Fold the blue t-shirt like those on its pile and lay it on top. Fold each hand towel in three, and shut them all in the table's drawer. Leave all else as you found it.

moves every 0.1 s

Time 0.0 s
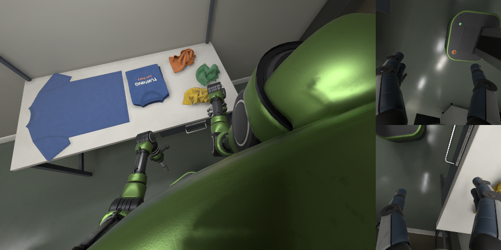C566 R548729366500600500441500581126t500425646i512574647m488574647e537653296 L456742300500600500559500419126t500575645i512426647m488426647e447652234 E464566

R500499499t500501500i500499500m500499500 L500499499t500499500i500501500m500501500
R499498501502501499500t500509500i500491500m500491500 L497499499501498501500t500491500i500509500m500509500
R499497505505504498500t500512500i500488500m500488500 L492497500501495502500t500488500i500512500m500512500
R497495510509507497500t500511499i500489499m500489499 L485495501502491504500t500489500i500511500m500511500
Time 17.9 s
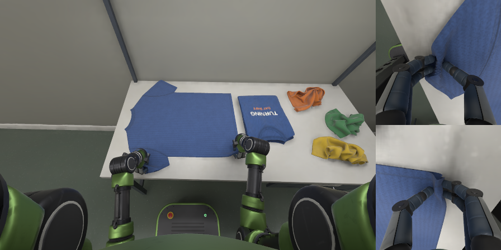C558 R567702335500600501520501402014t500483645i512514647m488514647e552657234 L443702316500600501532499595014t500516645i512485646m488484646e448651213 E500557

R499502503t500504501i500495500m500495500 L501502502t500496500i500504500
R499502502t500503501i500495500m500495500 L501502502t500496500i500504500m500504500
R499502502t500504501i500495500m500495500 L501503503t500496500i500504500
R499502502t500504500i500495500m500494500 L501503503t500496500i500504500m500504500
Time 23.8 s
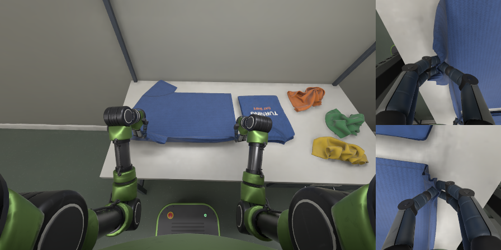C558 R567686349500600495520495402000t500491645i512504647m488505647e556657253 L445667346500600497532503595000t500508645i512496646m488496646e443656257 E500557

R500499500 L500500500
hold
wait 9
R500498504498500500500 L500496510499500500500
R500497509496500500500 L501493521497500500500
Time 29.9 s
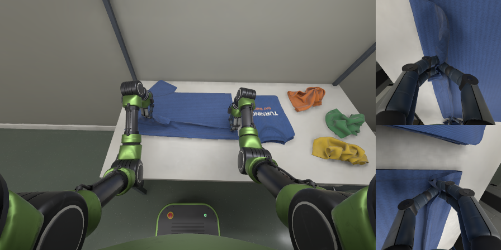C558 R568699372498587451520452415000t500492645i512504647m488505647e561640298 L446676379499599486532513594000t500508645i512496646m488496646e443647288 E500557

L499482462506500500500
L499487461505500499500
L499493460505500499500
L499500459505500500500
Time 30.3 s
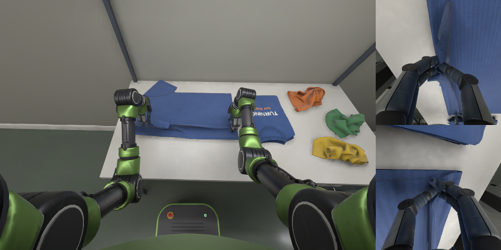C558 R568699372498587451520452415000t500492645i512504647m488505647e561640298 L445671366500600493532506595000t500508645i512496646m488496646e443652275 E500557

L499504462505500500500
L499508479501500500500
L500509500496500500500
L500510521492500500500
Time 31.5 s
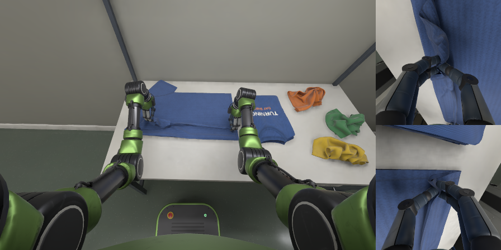C558 R568699372499587451520452415000t500492645i512504647m488505647e561640298 L446686381499595470532529590000t500508645i512496647m488496646e443642296 E500557

L500531522492500500500
L500530518493500500500
L500526514494500500500
L500520510496500500500
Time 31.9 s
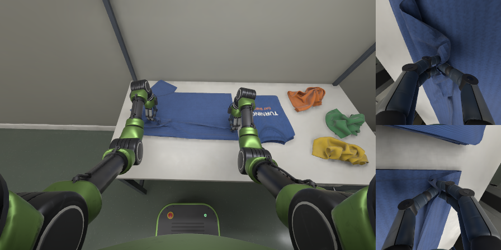C558 R568699372499587451520452415000t500492645i512504647m488505647e561640298 L446696387499592460532538587000t500508645i512496647m488496646e443633307 E500557

L500514507497500500500
L500508504
hold
hold
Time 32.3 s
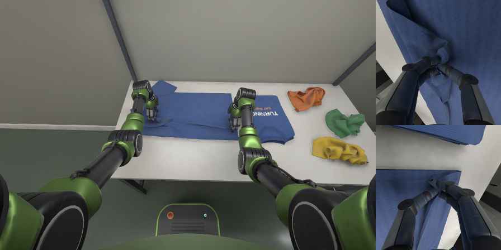C558 R568699371499587451520452415000t500492645i512504647m488505647e561640298 L446700389499590457532541585000t500508645i512496647m488496646e442629312 E500557

hold
hold
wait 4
L500498503503500500500
L500497508506500500500
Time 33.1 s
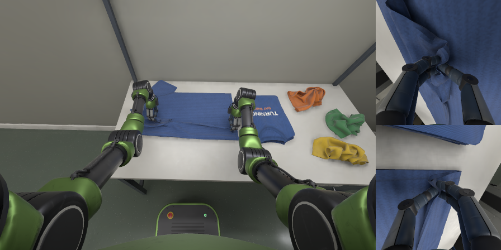C558 R568699372499587451520452415000t500492645i512504647m488505647e561640298 L446700390499591458532540586000t500508645i512496647m488496646e443629312 E500557

L501496512509500500500
L501496514512500500500
L501498513514500500500
L500499512515500500500
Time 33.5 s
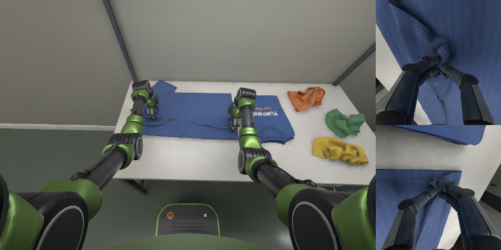C558 R568699372499587451520452415000t500492645i512504647m488505647e561640298 L446699395499595470532529590000t500508645i512496647m488496646e443632309 E500557

L500500507511500500500
hold
hold
hold
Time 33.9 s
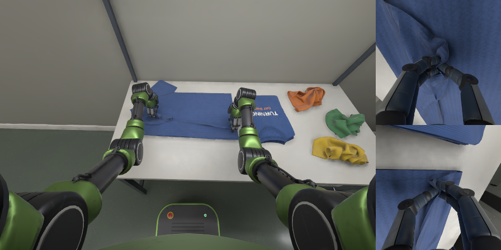C558 R568699372499587451520452415000t500492645i512504647m488505647e561640298 L446699397499598479532520592000t500508645i512496647m488496646e443635306 E500557

hold
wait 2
R499498498504500500500t500524486i500481489m500480489 L500499499502500499500t500476486i500520489m500517490
R499498498509500500500t500508494i500497495m500496495 L500499499504500499500t500492495i500503496m500502497
R500498497513500500500t500489500i500515500m500514499 L499499498506500500500t500512500i500485500m500484500
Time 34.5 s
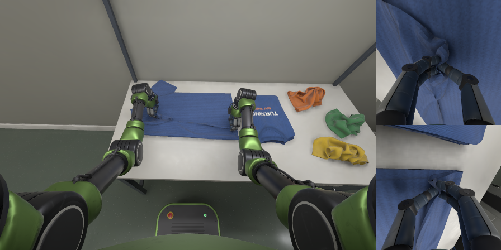C558 R567699371499589454520455413000t500492644i512505646m488505647e561642295 L446699397500598481532519593000t500508645i512495646m488495646e443636305 E500557

R500497497515500499500t500481501i500521500m500521500 L499498498506500500500t500520501i500479500m500479501
R500497497515500499500t500479502i500522501m500522501 L500497498506500500500t500522502i500478501m500478501
R500497497515500500500t500489501i500512500m500512500 L500497498506500500500t500511501i500488501m500488501
R500498497515500500500i500504500m500504500 L500498499506500500500i500496500m500496500
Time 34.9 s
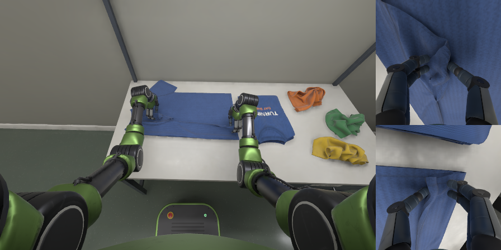C558 R568699372499595470520471406037t500472645i512526646m488526646e560647286 L446699397499599488532512594037t500528646i512474647m488474646e443639301 E500557

R500499497515500500500 L500499498506500500500
R500499497515500500500t500501500m500499500 L500499499506500500500
R500499498515500500500 L500500498506500500500
R500499498515500499500 L500499498506500500500
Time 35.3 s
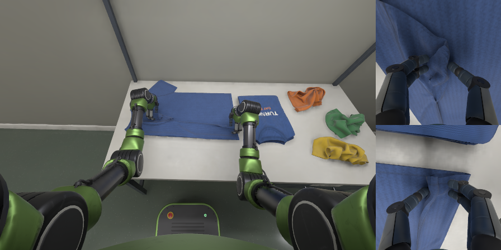C558 R568698371499599487520488403037t500473645i512526646m488526646e559652276 L446699397499600495532505594037t500528646i512474647m488473646e443642297 E500557

R500500498514500499500 L500499498506500499500
hold
R500499498505500500500
R500499499 L500500499501500500500
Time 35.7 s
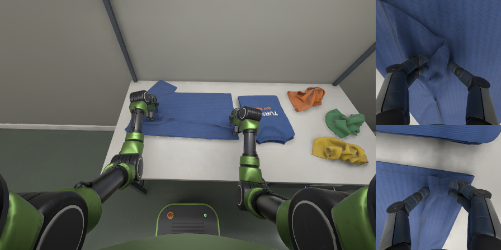C558 R568699372500600500520500402036t500473645i512526646m488526646e558654270 L446699397500600500532500595037t500528646i512474647m488473646e443644294 E500557

hold
hold
L500499499
R499499499502500500500 L500499499502500500500
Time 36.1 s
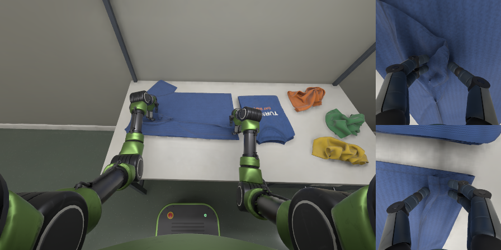C558 R568699371500600500520500402036t500473645i512526646m488526646e558654269 L446699397500600500532500595037t500528646i512474647m488473646e443644294 E500557

R499499499505500500500 L500498499505500500500
R499499499509500500500 L501498499509500500500
R499498500514500500500 L501497499513500500500
R499497500517500500500 L502498498517500500500
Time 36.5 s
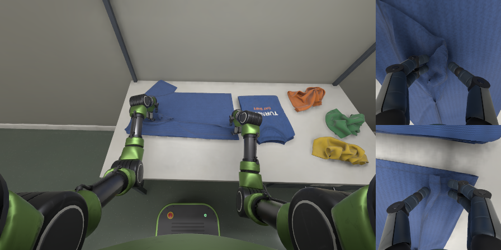C558 R567698372500599511520511403036t500473645i512526646m488526646e557655265 L447698398500599511532490594037t500528646i512474647m488473646e443646289 E500557

R500498500519500499500 L502497498519500499500
R499498501519500499500 L502497499519500499500
R499498502519500499500 L502497502519500499500
R499498504516500500500 L502498507516500500500
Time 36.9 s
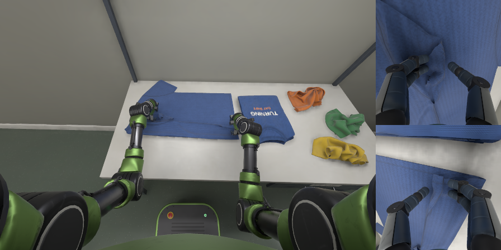C558 R567698373501595533520532407036t500473645i512526646m488526646e556657255 L447697399501595532532469589037t500528646i512474647m488473646e443651279 E500557

R500499507511501500500 L503499512511500500500
R501499510507501500500 L504500517507500500500
R500500512504500500500 L504500520504500500500
R500500512503500500500 L504500521503500500500
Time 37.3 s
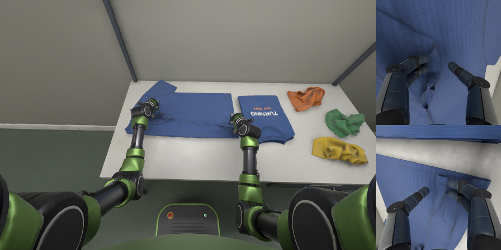C558 R567698377501591540520539410036t500473645i512526646m488526646e556657253 L449698405501592540532462587037t500528646i512474647m488473646e443651280 E500557

R500499511503500500500 L504499521503500500500
R500499511 L504500520
R500499512 L503499520m500501500
R500499513 L502499520
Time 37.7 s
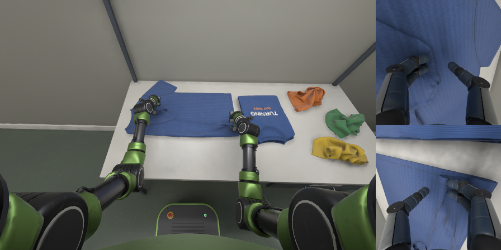C558 R567697381501591542520541411036t500473645i512526646m488526646e556657256 L450698412501591542532460586037t500528646i512474647m488474646e444648286 E500557

R500499514 L502499521
R500498514 L502497520
R501493514 L502493519
R501488513499500500500 L501488516
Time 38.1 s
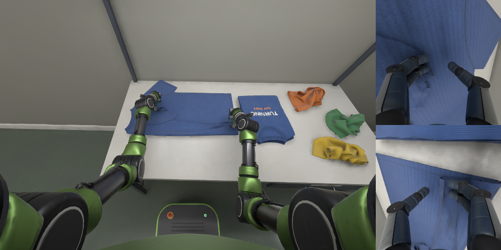C558 R567697386501591542520541411036t500473645i512526646m488526646e557656261 L450697419501591542532460586036t500528646i512474647m488474646e444644293 E500557

R501484512498500500500 L500484513
R500481512497500500500 L500482510
R500480511497500500500 L499480508
R500479510497500500500 L499480507
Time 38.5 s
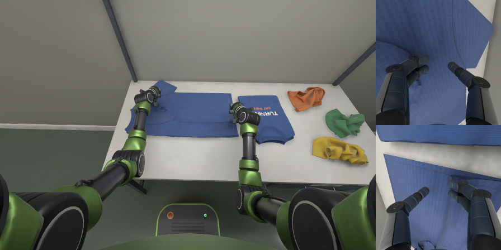C558 R568691390501592540520539410036t500473645i512526646m488526646e558655267 L450692422501591542532460586036t500528646i512474647m488474646e444641297 E500557

R500480509497500500500 L499479506
R500479509497500500500 L499479506
R500479509497500500500 L499479506
R500481509 L499481505
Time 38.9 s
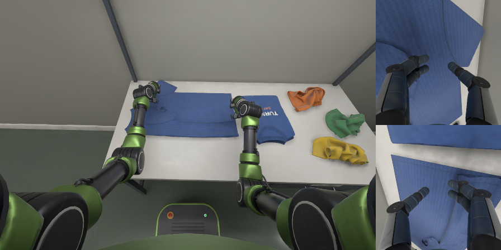C558 R568684394501593536520535408036t500473645i512526646m488526646e558653272 L450684425501591542532460586036t500528646i512474647m488474646e444640299 E500557

R500484507498500500500 L499484504
R500489504 L500489503
hold
R500497500 L500497500
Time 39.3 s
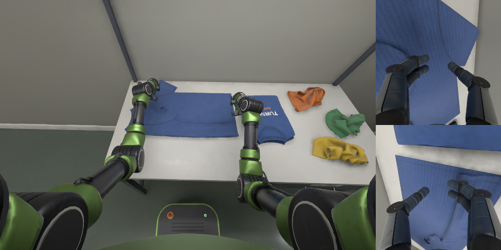C558 R568681395501594535520534408036t500473645i512526646m488526646e559652275 L450681426501591542532460586036t500528646i512474647m488474646e444639301 E500557

hold
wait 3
R500499498 L500499497 B501500500
R500499497 L500499496 B502500500
R499499495 L500499495 B503500500
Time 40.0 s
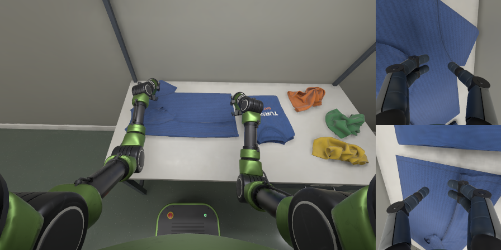C558 R568681395501594535520534408036t500473645i512526646m488526646e559652276 L450681426501591542532460586036t500528646i512474647m488474646e444639301 E500557

R499500494 L499499494 B505500500
R499499492 L499499492 B506500499
R499499492 L499499491 B507500499
R499499490 L499500489 B508500500
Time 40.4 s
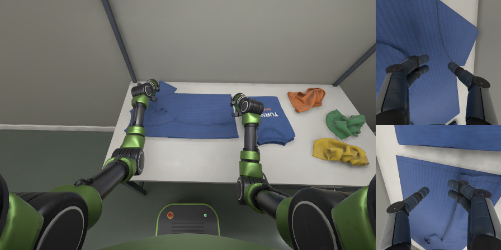C558 R567680393501594535520534408036t500473645i512526646m488526646e558652274 L450681424501591542532460586036t500528646i512474647m488474646e444641299 E500557

R499500488 L499500488 B509500500
R499500487 L499499487 B510499499
R499499486 L499499486 B511499499
R499500485 L499499484500499500500 B511500499
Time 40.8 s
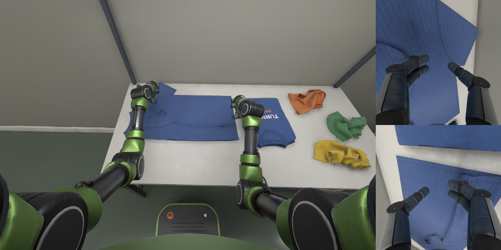C558 R567681389501594535520534408036t500473645i512526646m488526646e558654270 L450681420501591542532460586036t500528646i512474647m488474646e444643295 E500557

R499500484500499500500 L498499483 B512500499
R498499483 L498500481 B513500499
R498499482 L498499481 B514500500
R499499482 L498500481 B515500499
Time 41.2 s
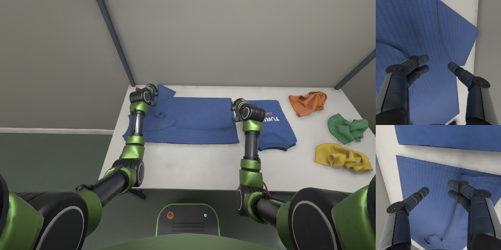C558 R567681384501594535520534408036t500473645i512526646m488526646e557655265 L449681414501591542532460586036t500528646i512474647m488474646e443646289 E500557

R499499481 L498499480 B516500499
R499499480 L498500479 B516500499
R498500479 L498499478 B516500499
R498499479 L497499478 B517499499
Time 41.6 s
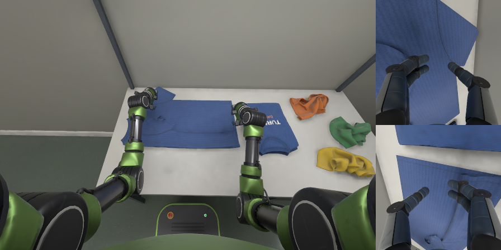C558 R566681378501594535520534408036t500473645i512526646m488526646e556656259 L448681408501591542532460586036t500528646i512474647m488474646e443649283 E500557

R498500478 L498499477 B517500499
R499500479 L498500478 B517500499
R498500478 L498500477500499500500 B517500499
R498499478500499500500 L497499476 B518499499
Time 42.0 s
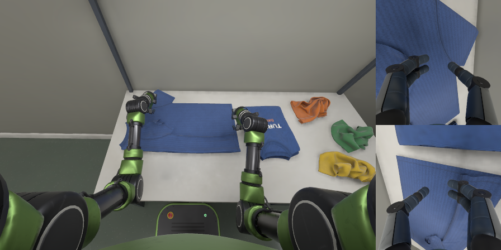C558 R566681371501594535520534408036t500473645i512526646m488526646e556657253 L448681400501591542531460586036t500528646i512474647m488474646e443652276 E500557

R498499478 L498499476 B518500499
R499499478 L498499477 B517500499
R498500478 L498500477 B517500499
R498499477 L498499477 B517500499
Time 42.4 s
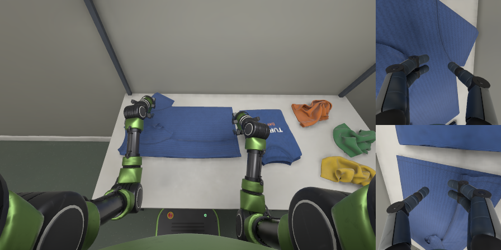C558 R565681363501594535521534408036t500473645i512526646m488526646e554657246 L447681393500591542531459586036t500528646i512474647m488474646e443654269 E500557

R498499478 L499500477 B517500499
R498500479 L499499478 B516499499
R498500480 L499499479 B516499499
R499500480 L499499479 B515500499
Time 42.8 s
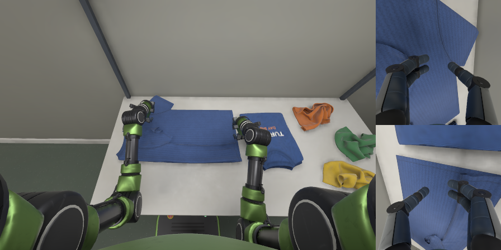C558 R564681357501594535521534408036t500473645i512526646m488526646e553657239 L446681385500591542531460586036t500528646i512474647m488474646e443656262 E500557

R499499481 L498499480 B515500499
R499499482 L498500480 B514500499
R499499483 L498499482500499500500 B514500499
R499500483 L499500483 B513500499
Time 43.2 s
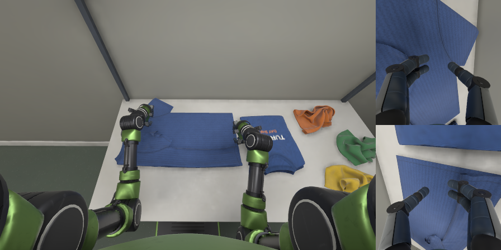C558 R564681351501594535521534408036t500473645i512526646m488526646e552656233 L446681379500591542531460586036t500528646i512474647m488474646e443657256 E500557

R499500484500499500500 L499499484 B512500499
R499500485 L499500484 B510500499
R499499486 L499499486 B509500499
R499499488 L499500487 B509500500
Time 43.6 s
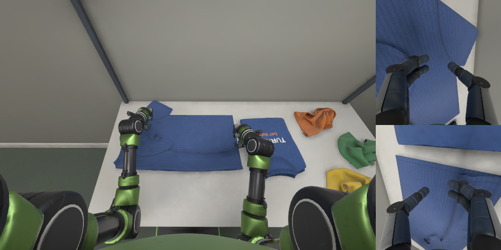C558 R564681346500594535522534409036t500473645i512526646m488526646e551656228 L445681374500591542530460586036t500528646i512474647m488474646e444657251 E500557

R499499489 L499499489 B508500500
R499500491 L499500490 B507500500
R500499492 L499500491 B506500499
R500499493 L499499492 B505500500
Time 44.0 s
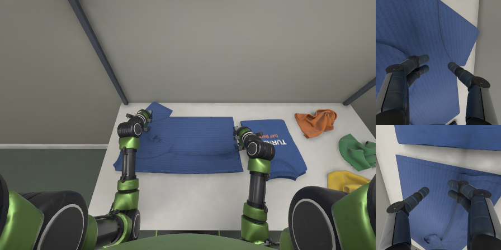C558 R563681343500594535522534409036t500473645i512526646m488526646e550655225 L445681371500591542530460586036t500528646i512474647m488474646e444657248 E500557

R500499494 B503500500
L500499496 B502500500
hold
hold
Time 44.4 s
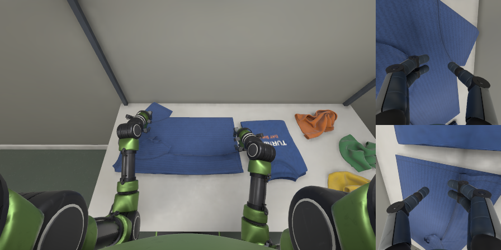C558 R563680342500594535522534409036t500473645i512526646m488526646e550655224 L445681370500591542530460586036t500528646i512474647m488474646e444657247 E500557

R500500499
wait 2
R500500504499500500500 L499500503499500500500
R500501509498500500500 L499501508498500500500
R501503517497500500500 L498503515496499500500
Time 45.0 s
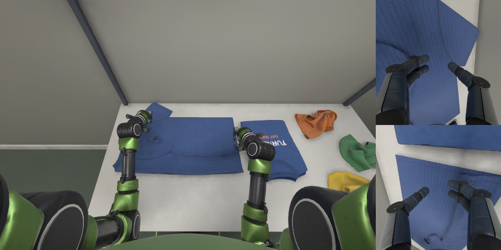C558 R563681343500594534522533408036t500473645i512526646m488526646e550655226 L445681371500591541530461587036t500528646i512474647m488474646e444657249 E500557

R501505523495500500500 L497504520494499500500
R501506531493500500500 L496506526492499500500
R502507536492500500500 L495506531490499500500
R502507539492500500500 L495507534489499500500
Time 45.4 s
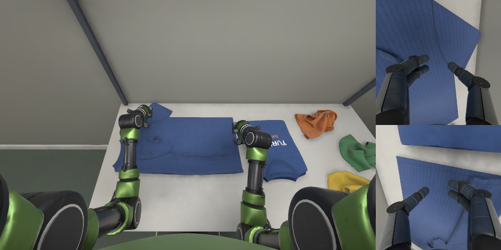C558 R564683352500596527522526406036t500473645i512526646m488526646e553657239 L443683379500594533529468590036t500528646i512474647m488474646e443656260 E500557

R502508540492500500500 L495507535489499499500
R501508541492500500500 L494507535490498499500
R501507541491500500500 L494506535490498500500
R502507541491500500500 L494507535489498500500
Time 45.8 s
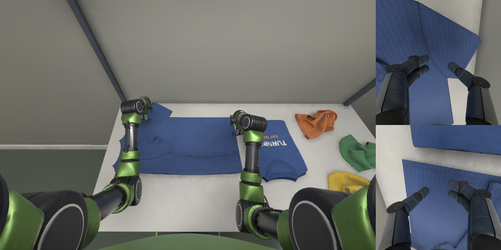C558 R564686366500599517522517404036t500473645i512526646m488526646e556656257 L442686390500598521527480594036t500528646i512474647m488474646e442652277 E500557

R502508541491500500500 L495507536489499500500
R502509541491500500500 L495508536488499500500
R502510540490500500500 L495509536488499500500
R501512539492500500500 L495512534490499500500
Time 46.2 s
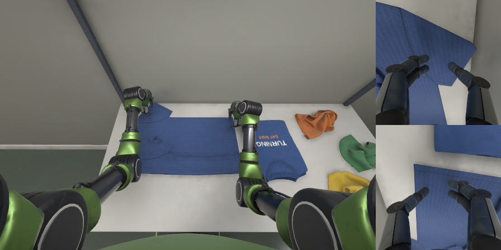C558 R565690380500600505522505403036t500473645i512526646m488526646e558652275 L440690403500600507526494596036t500528646i512474647m488474646e441642296 E500557

R501516535494500500500 L496515531493499500500
R501519526 L497519524
R501521516 L498520517
R500519508 L499519510
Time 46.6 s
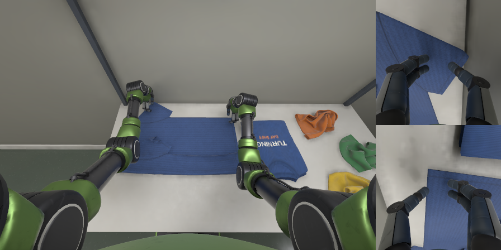C558 R566696389500600499522499402036t500473645i512526646m488526646e559647286 L439696412500600500525501597036t500528646i512474647m488474646e440633308 E500557

R500515504 L500515506
R500509501
L501504500
R500501499
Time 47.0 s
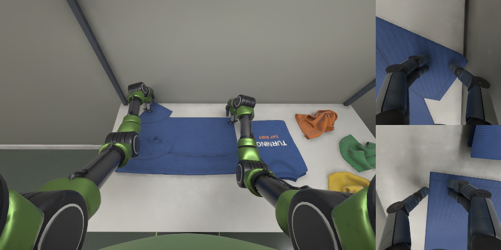C558 R566700391500600500522500402036t500473645i512526646m488526646e559647287 L439700414500600500525500597036t500528646i512474647m488474646e440630311 E500557

hold
hold
R500502499 L500501499
R500504499 L500504499
R500505499 L500505499
